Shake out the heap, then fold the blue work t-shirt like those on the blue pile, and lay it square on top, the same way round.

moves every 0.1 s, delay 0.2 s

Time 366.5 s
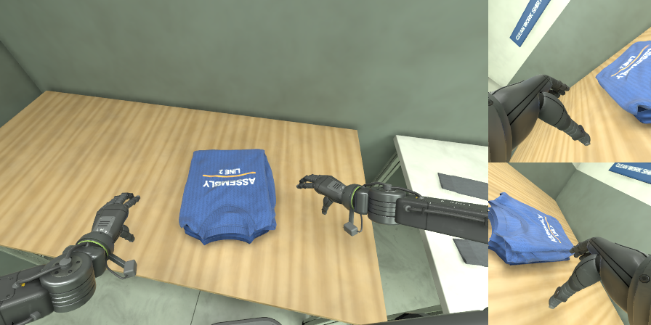C552 R549646336480596520437472573081t512489603i518589604m503589606r489590602l477588586e621571271 L432634314500590544501544410081t512510603i518411604m503411605r489410602l476412586e374573237 E494552

R494512518493514501500
R493513517493514501500
R493514517493514500500e485512519
R492515516493514500500
R492515515493514501500
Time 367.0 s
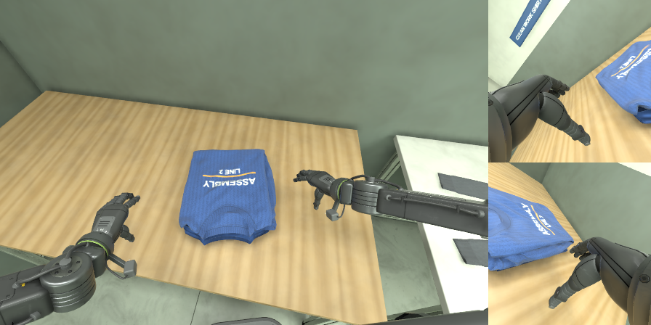C552 R547651343481597513453479586081t512489603i518589604m503589606r489590602l477588586e617577277 L432634314500590544501544410081t512510603i518411604m503411605r489410602l476412586e374573237 E494552

R491516515493514502500
R491518514494514502500
R491520514494514502500
R491521513494514502500
R490523512494514503500
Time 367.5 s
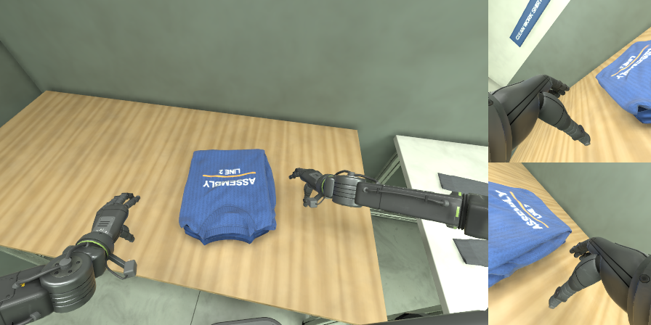C552 R543659351481598506473489596081t512489603i518589604m503589606r489590602l477588586e609584285 L432634314500590544501544410081t512510603i518411604m503411605r489410602l476412586e374573237 E494552

R489523512494513503500
R488524510495512503500
R488523508496511502500
R488523504497509502500
R488520502498506501500e481514506
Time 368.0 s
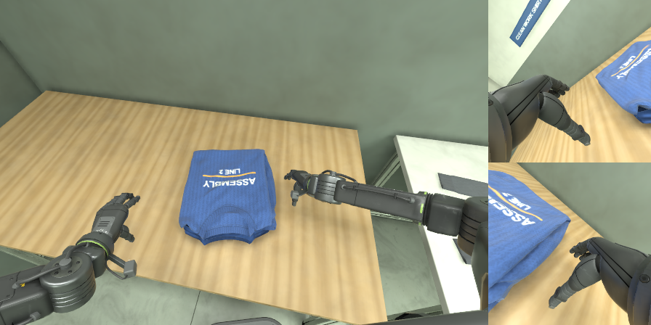C552 R538669356478597501492497600081t512489603i518589604m503589606r489590602l477588586e600592289 L432634314500590544501544410081t512510603i518411604m503411605r489410602l476412586e374573237 E494552

R490517499499504501500
R492512499
R495508499
R498503499500501500500
hold
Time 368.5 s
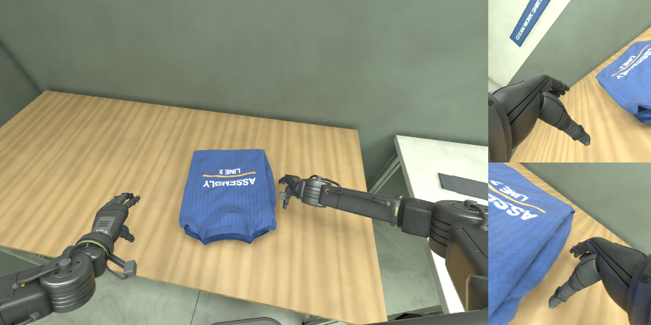C552 R534676357476597500500500600081t512489603i518589604m503589606r489590602l477588586e594596290 L432634314500590544501544410081t512510603i518411604m503411605r489410602l476412586e374573237 E494552

R500499499
hold
hold
R499499499
R497499499
R495498499
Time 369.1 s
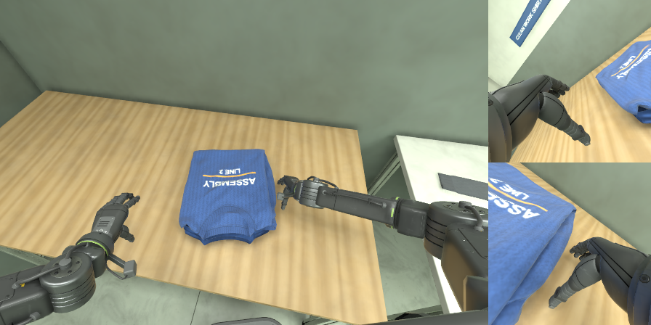C552 R534677357476597500501500600081t512489603i518589604m503589606r489590602l477588586e593597290 L432634314500590544501544410081t512510603i518411604m503411605r489410602l476412586e374573237 E494552

R494498499
R493498499
R493498499
R493497499
R494497499
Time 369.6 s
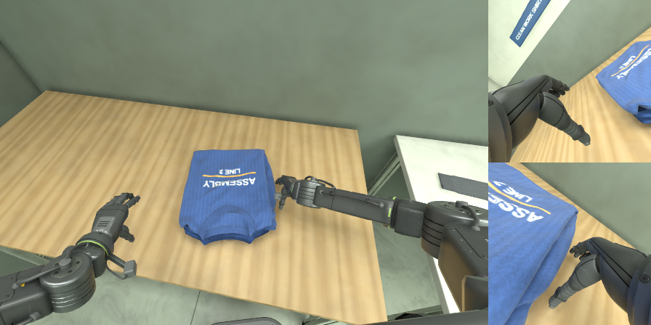C552 R531677357476597500501500600081t512489603i518589604m503589606r489590602l477588586e593598290 L432634314500590544501544410081t512510603i518411604m503411605r489410602l476412586e374573237 E494552

R494497499
R494498499
R493498499
R493498499
R493498499
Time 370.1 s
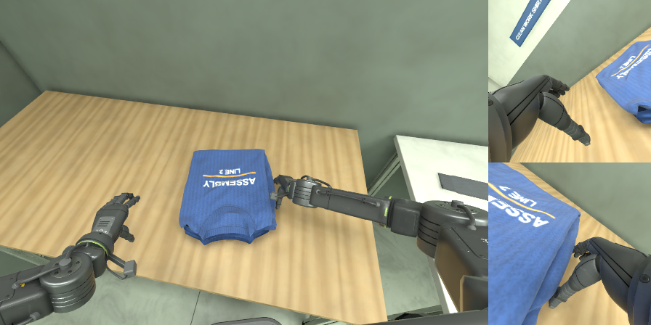C552 R528676357476597500501500600081t512489603i518589604m503589606r489590602l477588586e591598291 L432634314500590544501544410081t512510603i518411604m503411605r489410602l476412586e374573237 E494552

R494497499
R495498499
hold
R499499499
hold
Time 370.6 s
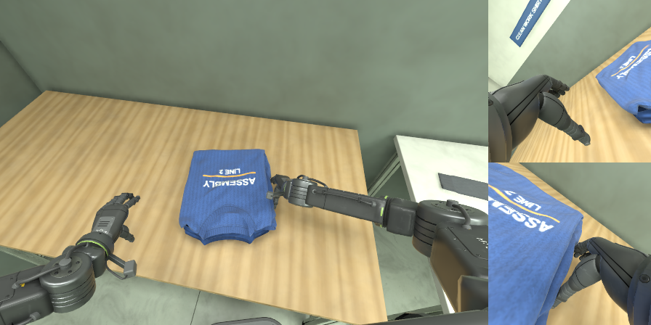C552 R526675357476597500501500600081t512489603i518589604m503589606r489590602l477588586e590599291 L432634314500590544501544410081t512510603i518411604m503411605r489410602l476412586e374573237 E494552

hold
R500499499
R498498499
R496497499
R495496499
R496496499
R497497499
hold
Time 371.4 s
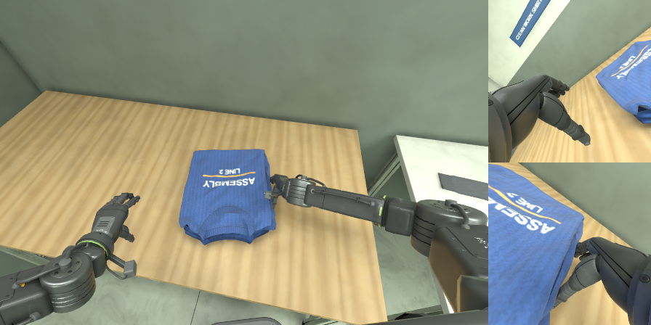C552 R524675356476597500501500600081t512489603i518589604m503589606r489590602l477588586e589599292 L432634314500590544501544410081t512510603i518411604m503411605r489410602l476412586e374573237 E494552

hold
hold
R505500499t501501501
R510499500
R518499500t502500500
R523498500t501499500
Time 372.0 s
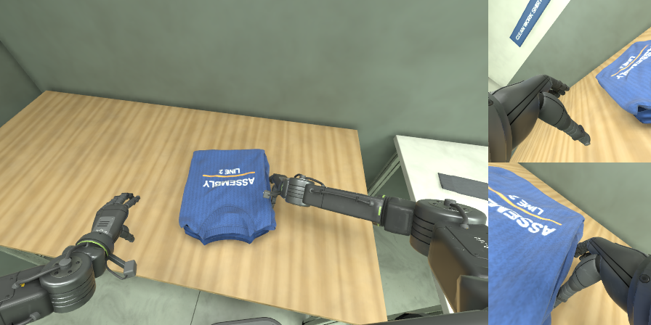C552 R524674357476597500501500600081t512489603i517589604m503589606r489590602l477588586e589599292 L432634314500590544501544410081t512510603i518411604m503411605r489410602l476412586e374573237 E494552

R525496497501499500500t500499500e517490495
R525493493502498499500e520489493
R524487489504497498500e523487490
R523481488505497497500
R521476487506497497500
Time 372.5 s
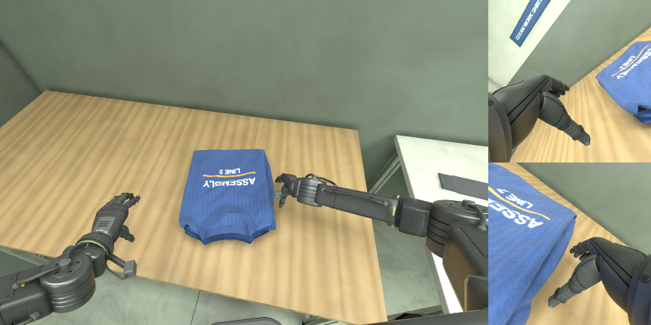C552 R533673356477597502499498600081t513489603i518589604m503589606r489590602l477588586e597595289 L432634314500590544501544410081t512510603i518411604m503411605r489410602l476412586e374573237 E494552

R520473487506497497500
R519473487506497496500
R518474487506496496500
R516475486506496496500
R515476484506496496500
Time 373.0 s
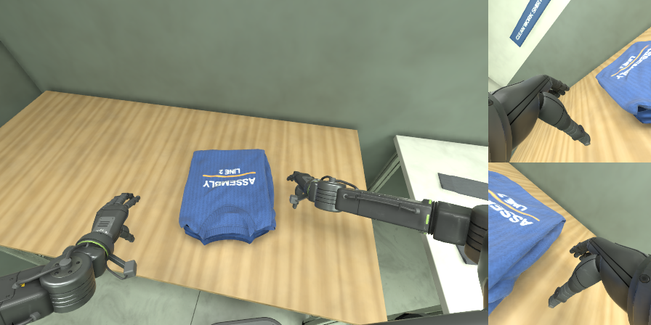C552 R542663351481598509495490599081t513489603i518589604m503589606r489590602l477588586e607589283 L432634314500590544501544410081t512510603i518411604m503411605r489410602l476412586e374573237 E494552

R513476482506497496500
R512476480507497496500
R510476479507497496500
R508476477507497496500
R506477476507497496500
